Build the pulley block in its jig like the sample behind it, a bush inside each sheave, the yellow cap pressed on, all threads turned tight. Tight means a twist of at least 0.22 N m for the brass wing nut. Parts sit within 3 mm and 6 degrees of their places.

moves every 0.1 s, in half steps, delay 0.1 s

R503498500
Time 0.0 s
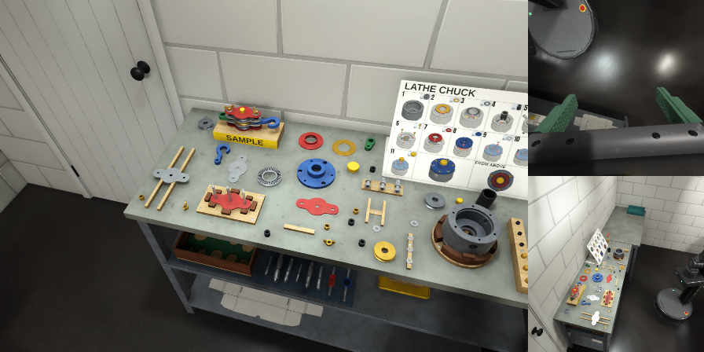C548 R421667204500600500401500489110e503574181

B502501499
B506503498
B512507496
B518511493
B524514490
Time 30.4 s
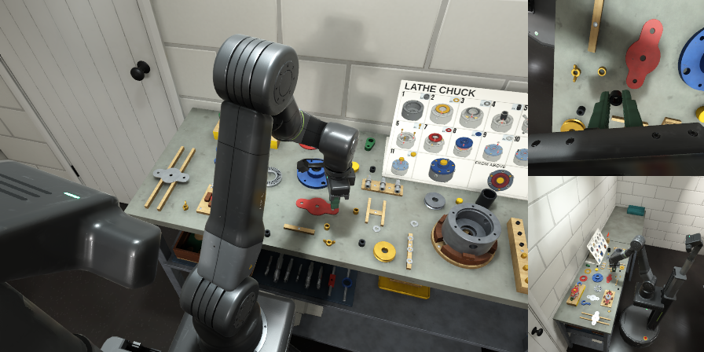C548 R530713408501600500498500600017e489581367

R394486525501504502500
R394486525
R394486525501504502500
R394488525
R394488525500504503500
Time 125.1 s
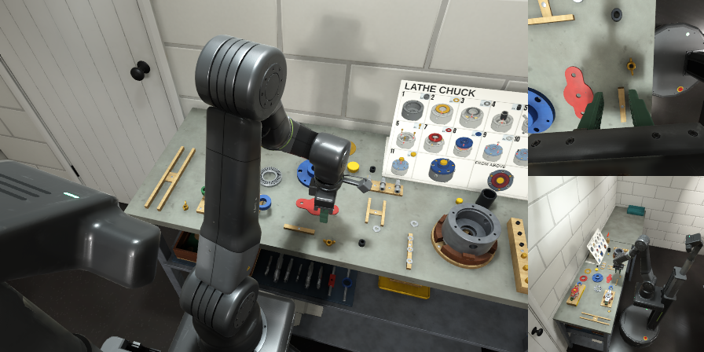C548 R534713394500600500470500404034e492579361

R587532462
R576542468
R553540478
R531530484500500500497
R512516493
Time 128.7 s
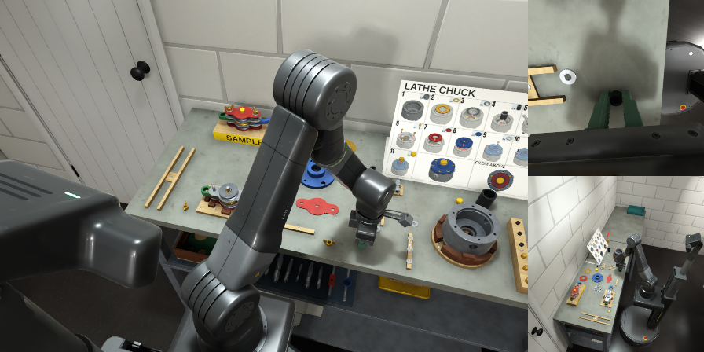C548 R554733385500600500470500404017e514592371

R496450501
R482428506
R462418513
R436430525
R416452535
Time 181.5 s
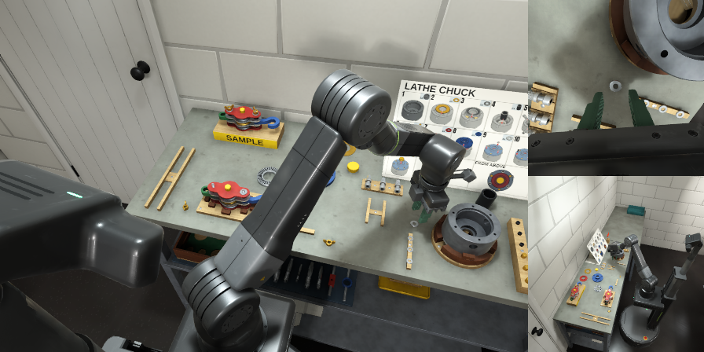C548 R594723400500600500513500401035e530604373

hold
R497516500
R497532500
R497542500
R497540500
R496532498
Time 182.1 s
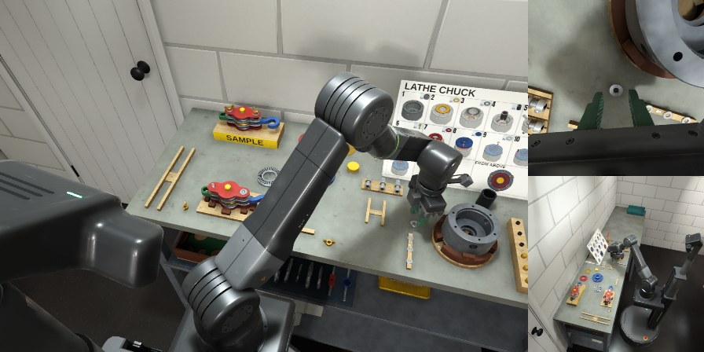C548 R594732401500600500513500401035e533608376

R496520498
hold
hold
R499498498502500499477
hold
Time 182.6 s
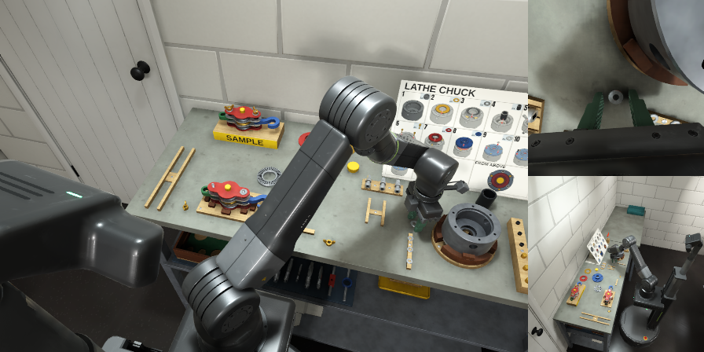C548 R594735400500600500513500401035e534609376

hold
hold
R497500500
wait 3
R497476500
R494450499
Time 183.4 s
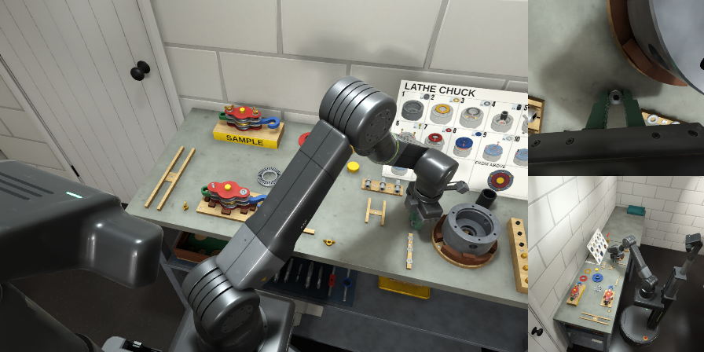C548 R594733401500600500513500401020e533608376

R481424502
R465416506
R438426511498502501500
R413448518
R400472520500504500500
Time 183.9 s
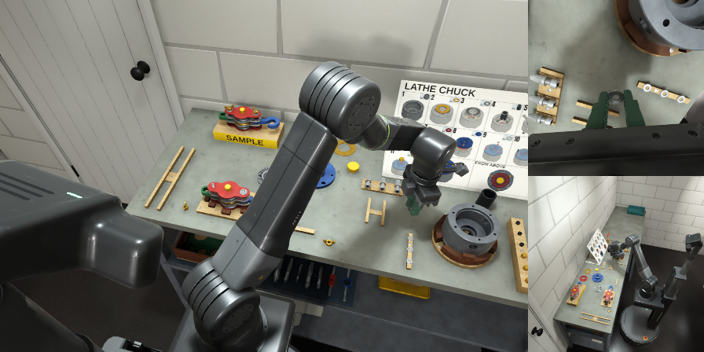C548 R584716402500600500512500401020e519595371

R394486519
R394492519501504502500
R393492521
R393494521500504500500
R393494521500504500500
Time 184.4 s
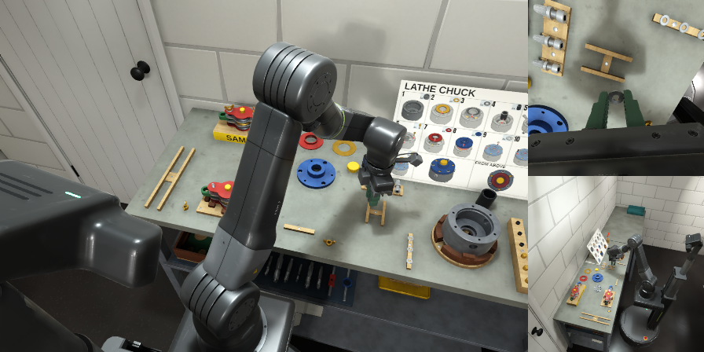C548 R556712408500600500509500400020e501586371

R393492521
R393492521501502502500
R394494519501504502500
R394494519500504500500
R394494519498504501500
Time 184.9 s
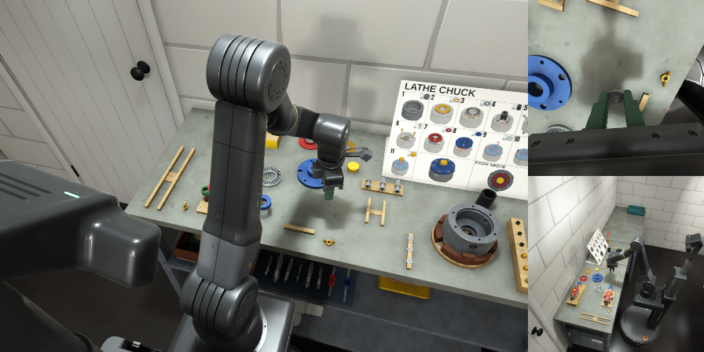C548 R524711414501600500505500400020e485581369

R394494519501504502500
R394494519501504502500
R394492522
R394494522501502502500
R396494521501504502500
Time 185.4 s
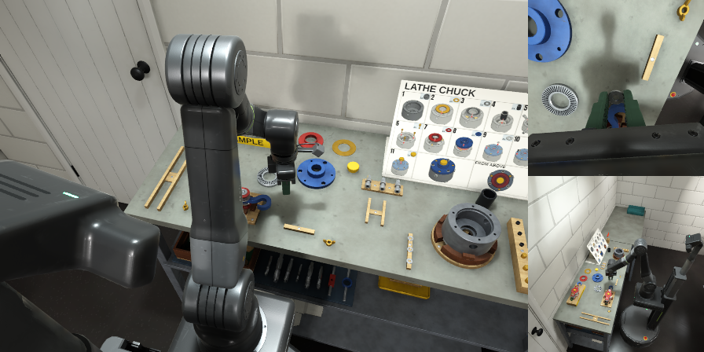C548 R494709420501600500502500400020e472578367

R396494521
R396494521498504501500
R396494521
R396496521501504502500
R398500521501504502500
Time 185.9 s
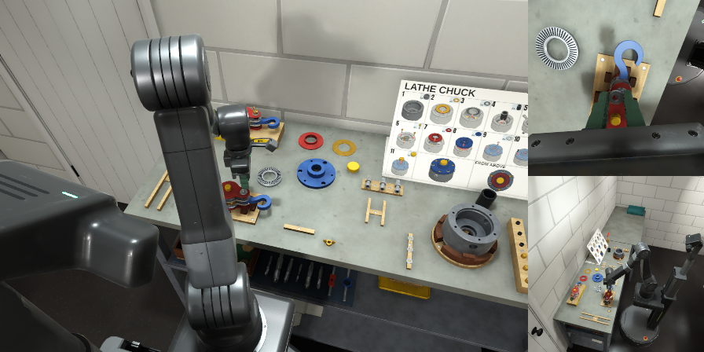C548 R469708425501600500499500400020e460578366

R407504520
R429508516500502503500
R453508510
R478504504
hold
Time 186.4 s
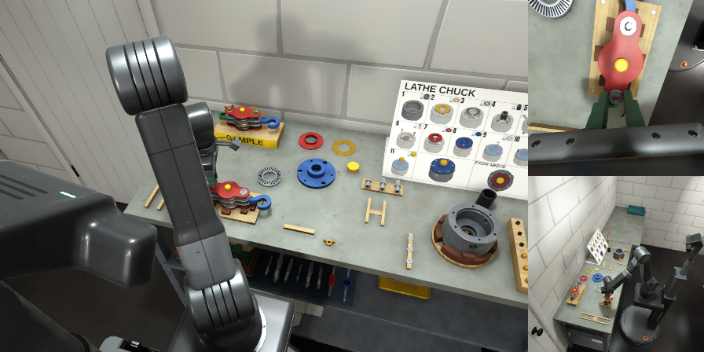C548 R449710429500600500497500400020e452580369

hold
hold
hold
R504500499
hold
hold
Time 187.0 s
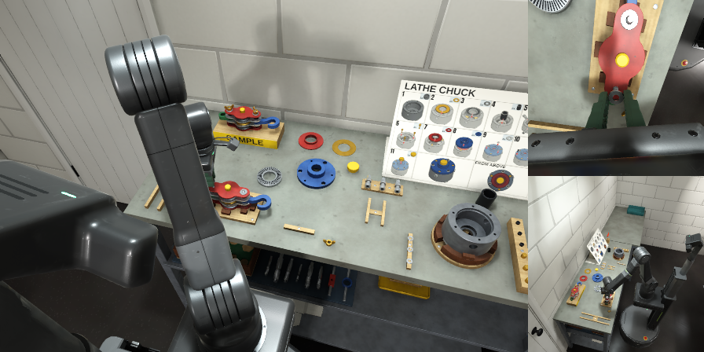C548 R449710429500600500497500400021e453580369

hold
R502506499
R502514499
R502518499
R502516499
R502514499
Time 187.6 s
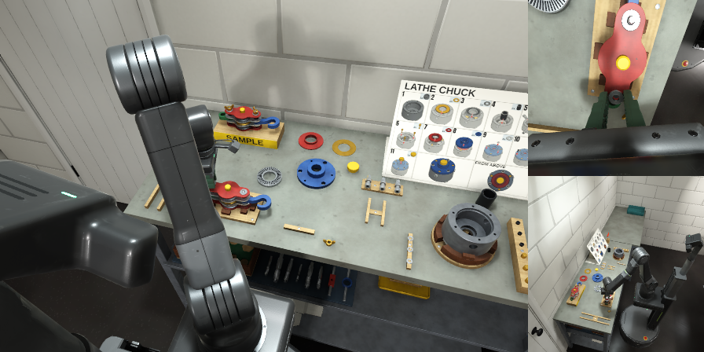C548 R449714429500600500497500400021e452582372

R500514497
hold
R502502499
hold
hold
R502500499502500499511
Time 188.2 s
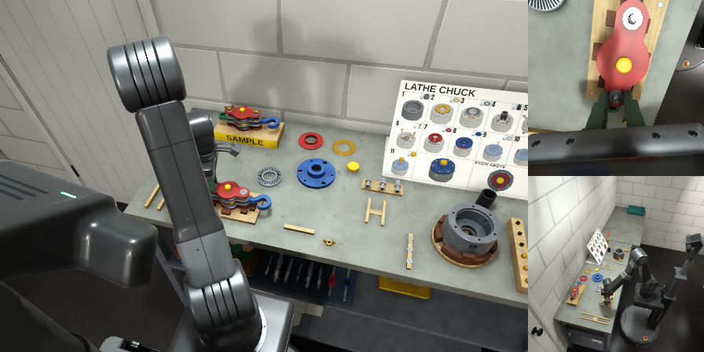C548 R449715429500600500497500400021e451583374

hold
R500500497500500500500
hold
hold
hold
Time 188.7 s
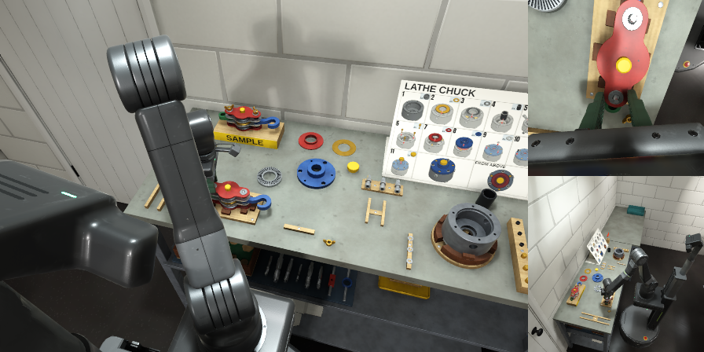C548 R449715429500600500497500400032e451583373

R502492499
R502476499
R517464490
R544462475500502500500
R571474461
R588492454500502500500
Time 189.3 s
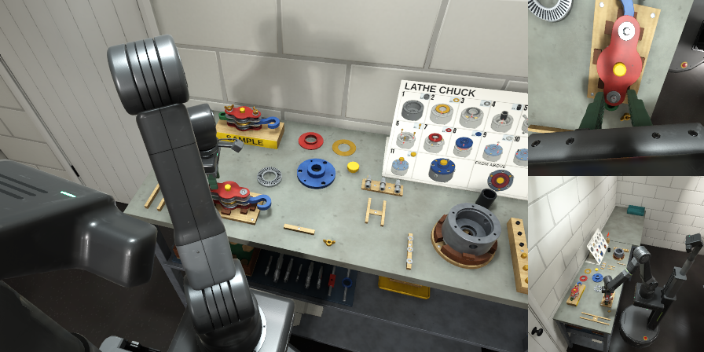C548 R458708425500600500496500400032e457578365

R594506449500504500500
R596510448
R599508448499502498500
R599508448499502498500
R596508448500504497500
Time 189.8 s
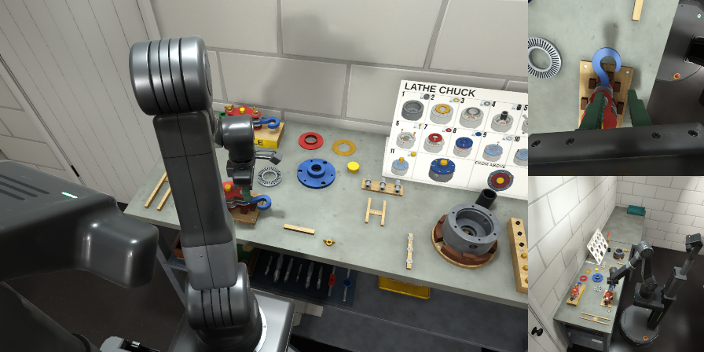C548 R482710412500600500493500400032e468576360

R597508449
R597510449500502500500
R597510449500502500500
R597512449499504498500
R597514449
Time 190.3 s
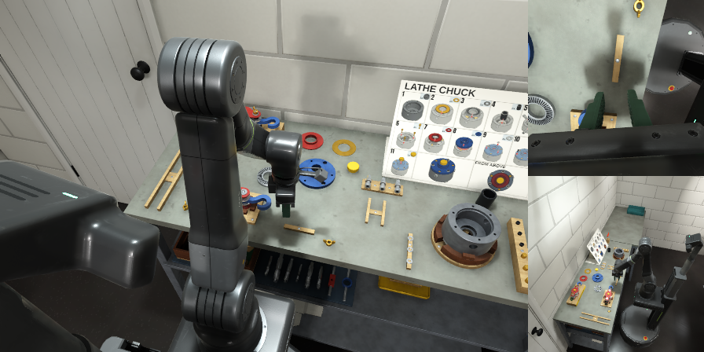C548 R508712399499600501491500400032e479576359

R593522450499502498500
R584538455500502497500
R568544467500502497500
R544538479
R523524488
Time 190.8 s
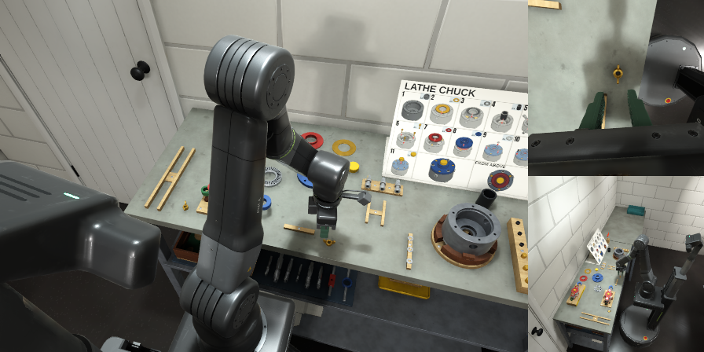C548 R531722387500600500488500401032e494581364

R508510494
hold
hold
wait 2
R497500500
R496500501
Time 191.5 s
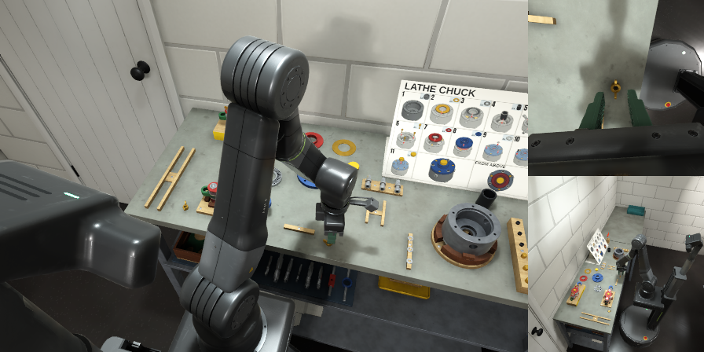C548 R532723387500600500488500401032e496582366

hold
hold
hold
R499510498500508500500
R497522500500514500500
R497534500500514500500
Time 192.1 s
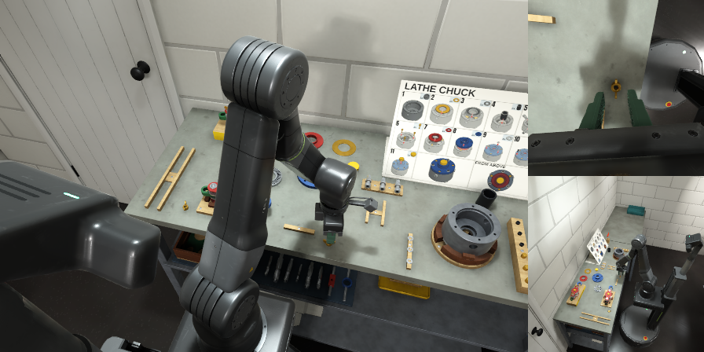C548 R531726387500600500483500401032e497583368

R498542501500512500500
R499536498500508500500
R499524498
R499512498
hold
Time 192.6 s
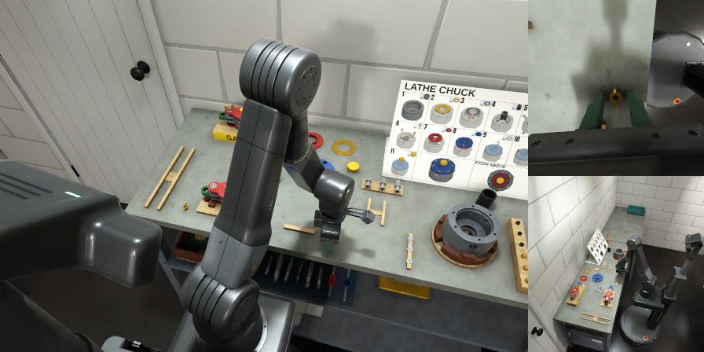C548 R531734387500600500477500403032e502588375

hold
R499498498500500500477
hold
hold
hold
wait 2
